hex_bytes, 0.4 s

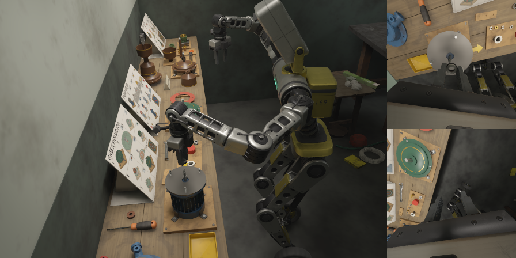R 87 712 1639, 0 100 0, 81 0 59, 44. L -103 792 944, 0 100 0, 43 0 90, 25. Base. Camera 1064, -5 57 82, 100 8 0

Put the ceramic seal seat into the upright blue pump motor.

80080080080080080099B7F87E4807800800800FFF800800800
